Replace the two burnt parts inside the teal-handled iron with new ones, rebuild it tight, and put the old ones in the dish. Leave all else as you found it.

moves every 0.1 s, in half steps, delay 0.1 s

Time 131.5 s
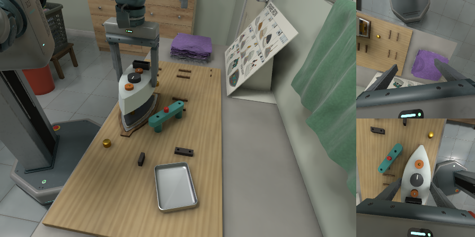C542 R469586380500600500401500515095e432502306 L499549478500600500472500596128e430497526

R498562501e524528501
R498562501
R496554500
R496542500
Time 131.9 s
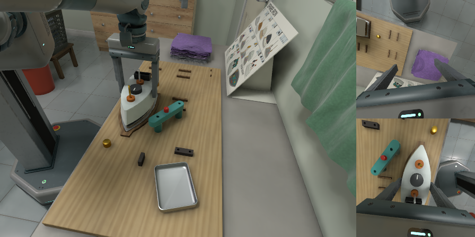C542 R469596380500600500401500515095e435506306 L499549478500600500472500596128e430496526

R497524502
hold
hold
hold
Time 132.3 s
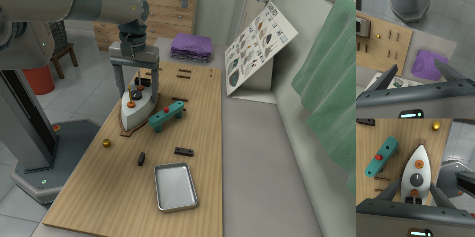C542 R469599380500600500401500515095e436507306 L499549478500600500472500596128e430496526

R497500499500500500525
hold
hold
hold
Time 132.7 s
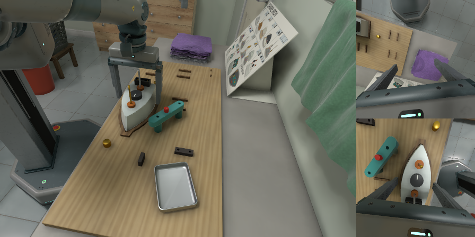C542 R469600380500600500401500515120e436507306 L499549478500600500472500596128e430497526

R497492502
R498472501
R498444501
R500412500500502500500
R505392497500506500500
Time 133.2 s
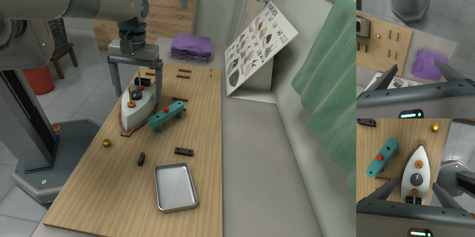C542 R469595380500600500401500515120e434505305 L499549478500600500472500596128e430496526

R527400479500522500500e475476497
R554426457500540500460e481492493
R580464436498558501460e495508492
R596494424498566501460
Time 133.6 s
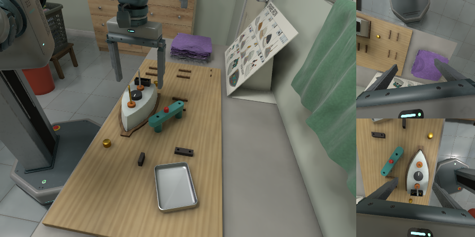C542 R474581376500600500404500528090e430502304 L499549479500600500472500596128e430497526

R598516423498568501466
R591528430499564498500
R570530445499550498500
R547528462498534497500
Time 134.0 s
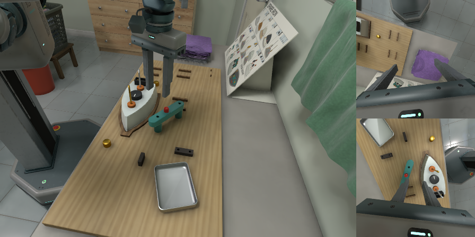C542 R489583365499600501420499560046e431505304 L499549478500600500472500596128e430497526

R525518480498520497500
R511508491
R503502498499504498500
hold
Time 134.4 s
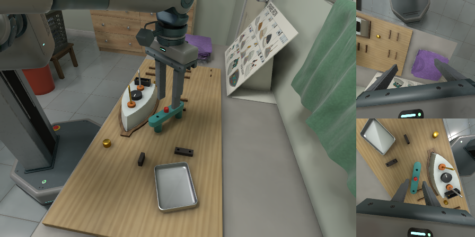C542 R494586361500600500428500569046e432505304 L499549478500600500472500596128e430497526

R498498501
hold
R497506502
R498520501
R498540501
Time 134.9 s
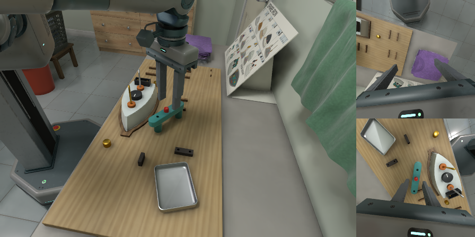C542 R494587361500600500428500569046e432506304 L499549478500600500472500596128e430497526

R497556499
R497556499
R497546502
R497530502
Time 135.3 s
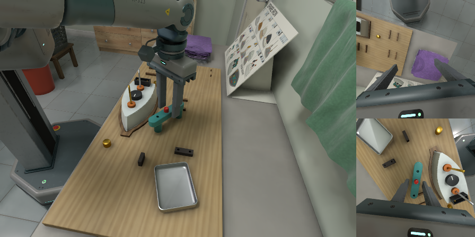C542 R494596361500600500428500569046e434508304 L499549478500600500472500596128e430497526

R497516502
hold
hold
R498498501500500500460
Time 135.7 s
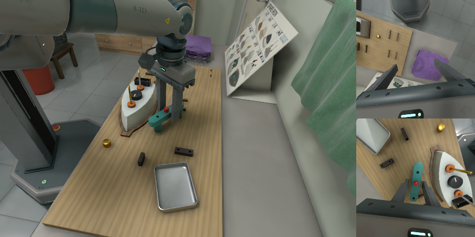C542 R494598361500600500428500569046e434509304 L499549478500600500472500596128e430497526

R498498501500500500460
R498498501500500500460
R498498501500500500490
R498498501500500500490
R498498501500500500490
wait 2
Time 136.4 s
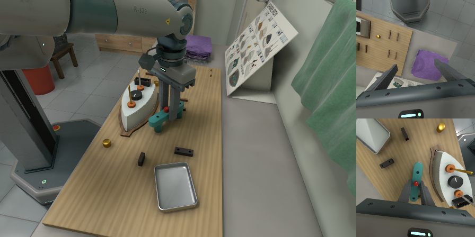C542 R494598361500600500428500569027e435509304 L499549478500600500472500596128e430497526

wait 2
R497468502
R490436504500496500500
R475398513500486500500e479474497
R455378523500472500500
R436376533500460500500
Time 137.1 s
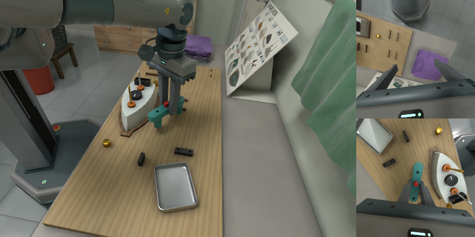C542 R493589361500600500425500566027e431506303 L499549478500600500472500596128e430496526

R426382536500454500500
R419394541498450501500
R419406541498448501500
R418420542498448501500
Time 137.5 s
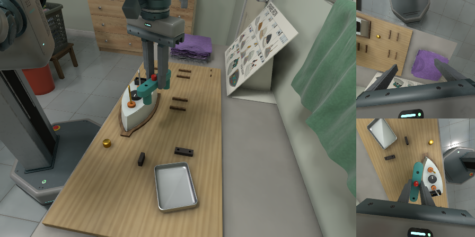C542 R480569368501600500410501543027e426500302 L499549478500600500472500596128e430496526

R421438540501450502500
R433468532501458502500
R452494525501468502500
R472508515
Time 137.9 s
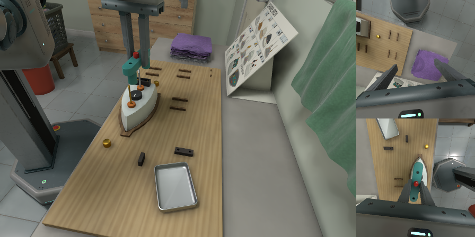C542 R470562373500600500402501522027e423498302 L499549478500600500472500596128e430497526

hold
hold
R495498503
hold
